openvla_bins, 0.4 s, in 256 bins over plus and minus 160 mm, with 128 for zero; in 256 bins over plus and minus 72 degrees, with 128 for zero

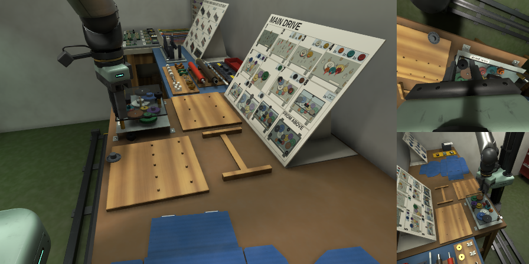R -199 -54 622, 2 85 53, -58 -42 70, 32. Base. Camera 362, -2 -85 -53

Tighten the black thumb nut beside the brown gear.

128 128 128 128 126 127 48 128 128 128
